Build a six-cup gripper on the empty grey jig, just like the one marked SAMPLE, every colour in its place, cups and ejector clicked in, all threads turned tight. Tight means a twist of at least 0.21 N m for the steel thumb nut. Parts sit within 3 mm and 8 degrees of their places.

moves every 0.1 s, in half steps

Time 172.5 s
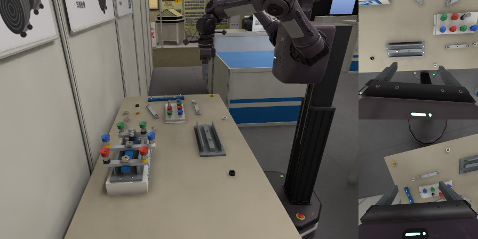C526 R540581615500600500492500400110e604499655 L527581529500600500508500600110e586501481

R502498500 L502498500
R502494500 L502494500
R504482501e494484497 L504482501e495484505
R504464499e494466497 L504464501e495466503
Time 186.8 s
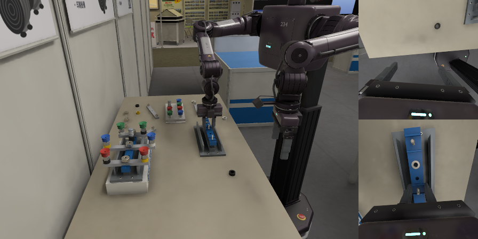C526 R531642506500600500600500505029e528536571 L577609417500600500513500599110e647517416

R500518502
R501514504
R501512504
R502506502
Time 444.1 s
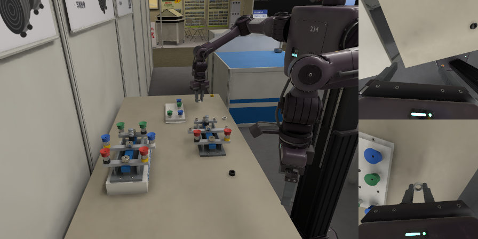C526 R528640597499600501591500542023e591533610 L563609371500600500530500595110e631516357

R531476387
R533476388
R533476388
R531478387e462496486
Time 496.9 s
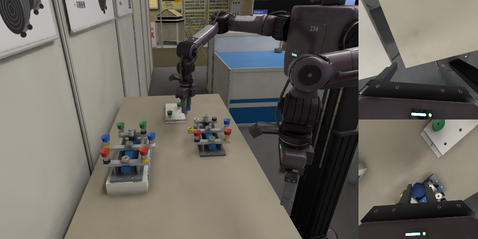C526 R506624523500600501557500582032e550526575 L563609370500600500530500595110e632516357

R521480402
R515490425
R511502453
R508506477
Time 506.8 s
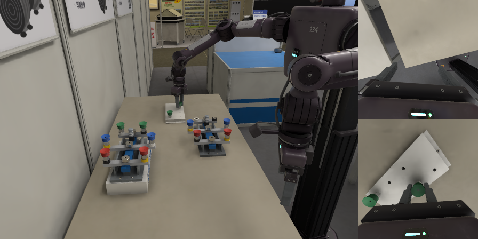C526 R497645594500600500557500582032e561536590 L563609371500600500530500595110e632517357

R515448482
R528436464
R546440440
R558452422
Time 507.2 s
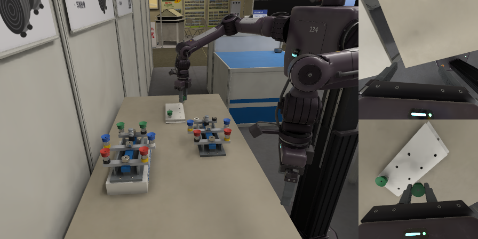C526 R504633584499600500557500582032e568531597 L563609371500600500530500595110e632517357

R564466413
R566474409
R566478409
R566478409
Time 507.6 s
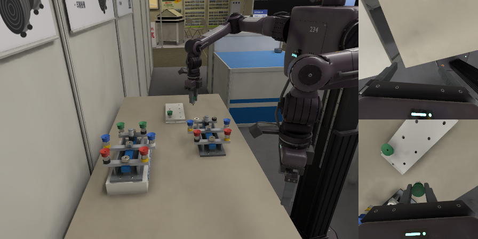C526 R518627564500600500557500582032e574529602 L563609371500600500530500595110e632517357

R566478409
R568478409
R566478409
R564480415e471488477
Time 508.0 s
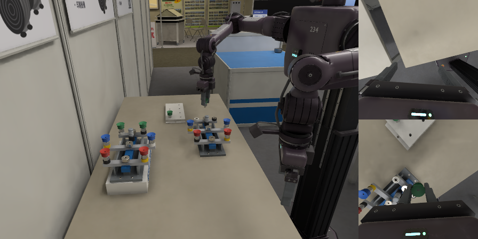C526 R532622544500600500557500582032e573529601 L563609371500600500530500595110e631517357

R554484425
R546490438
R533502458
R520508477
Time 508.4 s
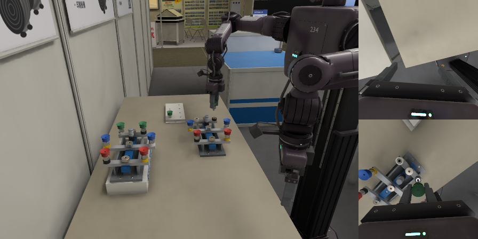C526 R540621532500600500557500582032e567528596 L563609370500600500530500595110e631517357

R510506489
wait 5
R502500502
hold
hold
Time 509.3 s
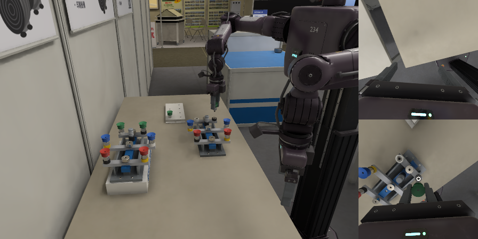C526 R541622531500600500557500582032e566528595 L563609371500600500530500595110e632517357

hold
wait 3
R502510502
R504522503
R504532501
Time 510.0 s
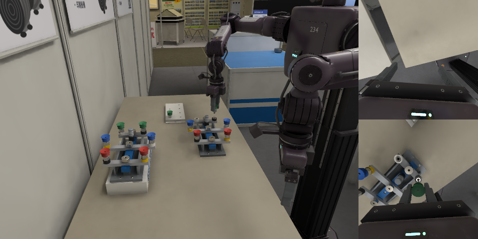C526 R541625531500600500557500582032e566529595 L563609371500600500530500595110e632517357

R502536502
R502528502
R502518500
R502512500
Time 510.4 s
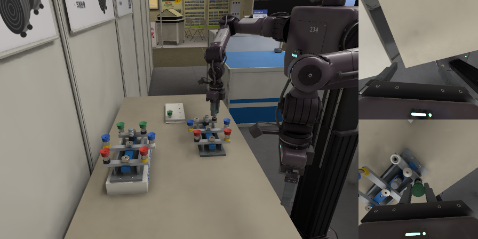C526 R541631531500600500557500582032e565531594 L563609371500600500530500595110e632517357

R502512502
hold
hold
hold
R502504500
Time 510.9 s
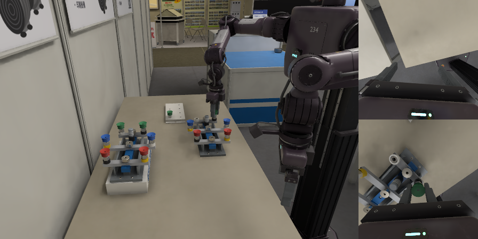C526 R541633531500600500557500582032e564532594 L563609370500600500530500595110e632517357

R502508500
R502510502
R502514502
R502518502
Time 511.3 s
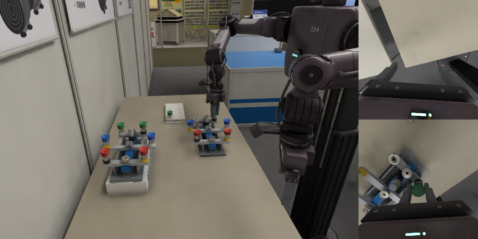C526 R541634531500600500557500582032e564532594 L563609370500600500530500595110e631517357

R502520502
hold
R502518502
R502510502
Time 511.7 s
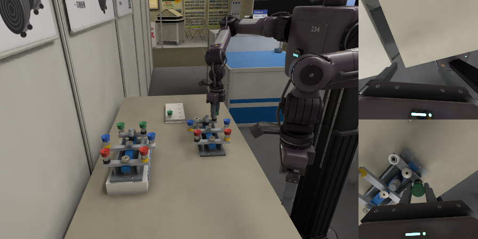C526 R541634531499600500557501582032e564533594 L563609370500600500530500595110e631516357

R502502502
R502498502
R502494502
hold
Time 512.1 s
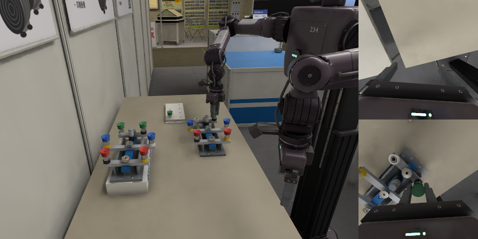C526 R541633531500600500557500582032e565533594 L563609371500600500530500595110e631517357

hold
hold
hold
R502498500500500500515
R502500500
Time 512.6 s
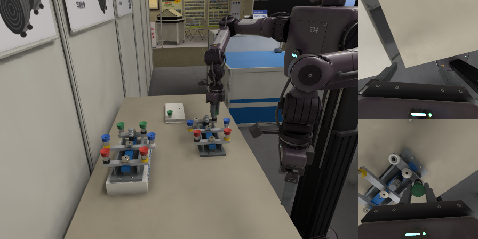C526 R541633531500600499557501582032e565533594 L563609371500600500530500595110e632517357

hold
hold
hold
hold
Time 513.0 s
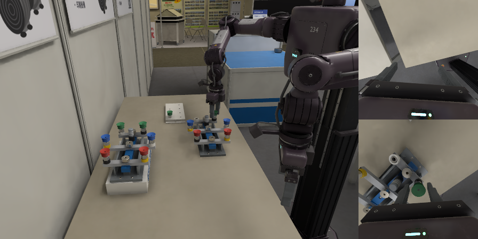C526 R541633531500600500557500582047e565533594 L563609370500600500530500595110e632517357

R504498503
R502494502
R495484505
R484474512e500484500
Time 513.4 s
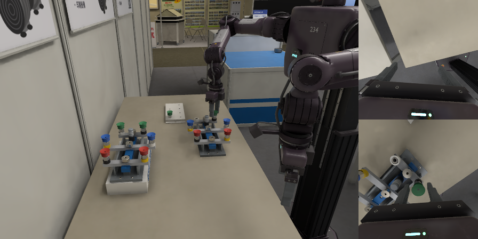C526 R540631532500600500557500582047e565532594 L563609371500600500530500595110e632517357

R456474526
R425482543
R407496555
R396504559
